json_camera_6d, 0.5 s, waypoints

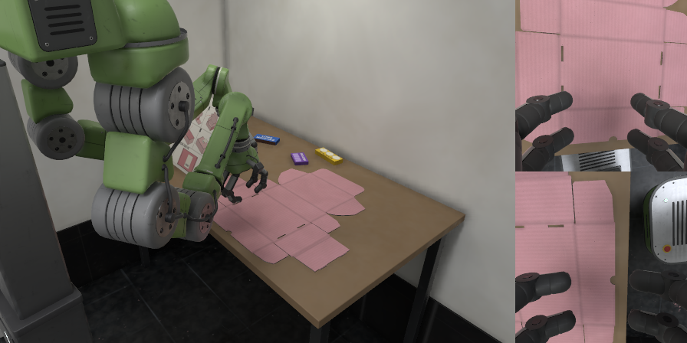R -36 64 1107, 7 85 53, -78 38 -50, 44, tips 18 -30 130, 18 30 130, -18 30 130, -18 -30 131. L -44 -41 1247, 29 85 44, 61 19 -77, 50, tips 18 33 146, 18 -33 146, -18 -33 146, -18 33 146. Base. Camera 1541, 0 -87 -49
{"right": {"position": [-0.036, 0.064, 1.107], "rotation": [0.624, 0.377, -0.685, -0.778, 0.379, -0.500], "gripper": 0.044, "thumb": [0.018, -0.030, 0.130], "index": [0.018, 0.030, 0.130], "middle": [-0.018, 0.030, 0.130], "ring": [-0.018, -0.030, 0.131]}, "left": {"position": [-0.044, -0.041, 1.247], "rotation": [0.737, -0.489, 0.467, 0.612, 0.188, -0.768], "gripper": 0.050, "thumb": [0.018, 0.033, 0.146], "index": [0.018, -0.033, 0.146], "middle": [-0.018, -0.033, 0.146], "ring": [-0.018, 0.033, 0.146]}, "base": [0.000, 0.000, 0.000]}

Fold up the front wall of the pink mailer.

{"right": {"position": [-0.037, 0.119, 1.138], "rotation": [0.624, 0.376, -0.685, -0.778, 0.379, -0.500], "gripper": 0.044, "thumb": [0.018, -0.030, 0.130], "index": [0.018, 0.030, 0.130], "middle": [-0.018, 0.030, 0.130], "ring": [-0.018, -0.030, 0.130]}, "left": {"position": [-0.040, 0.018, 1.285], "rotation": [0.741, -0.474, 0.475, 0.617, 0.203, -0.760], "gripper": 0.050, "thumb": [0.018, 0.033, 0.146], "index": [0.018, -0.033, 0.146], "middle": [-0.018, -0.033, 0.146], "ring": [-0.018, 0.033, 0.146]}, "base": [0.000, 0.000, 0.000]}
